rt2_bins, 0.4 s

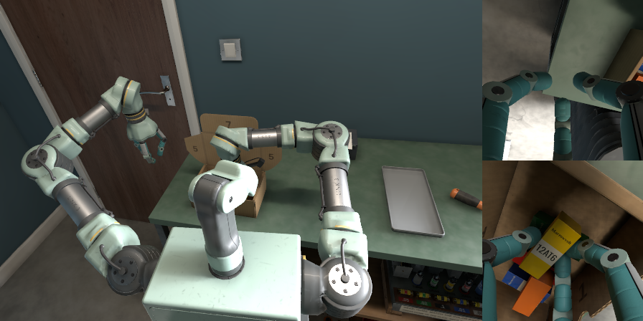R 428 64 870, 14 -2 -99, -98 14 -14, 21, tips 0 -33 147, 6 8 146, -10 6 144. L 465 347 994, 7 -4 -100, 67 -74 8, 26, tips 0 21 146, 18 -11 147, -18 -10 147. Base. Camera -300 -118 1580, 78 17 -61, 15 -99 -9

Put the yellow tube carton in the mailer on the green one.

0 128 128 128 128 128 128 170 128 124 127 143 134 128 117 134 129 128 128 128 128 128 128 209 128 128 128 128 128 128 128 128 128 128 128 128
